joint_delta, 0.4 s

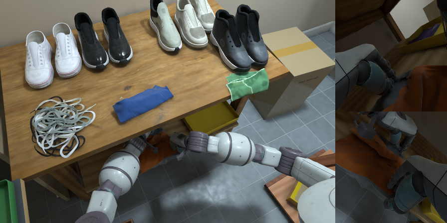R joints 83 19 -57 103 17 -87 51, 759 64 389, -11 -2 -99, 99 13 -11, 28, tips 21 33 153, 30 82 154, 6 82 155. L joints 110 42 -94 78 43 -1 31, 962 122 379, 36 -30 -88, -67 57 -47, 0, tips 20 -57 150, 33 -62 154, 6 -62 154. Torso joints 89. Base. Camera 342 345 1495, 50 -25 -83, -43 -90 1

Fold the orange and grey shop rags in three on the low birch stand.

R514487503469507510490501m500500500 L529488457472513525514500t504483492i496514493m501508496 B500500500
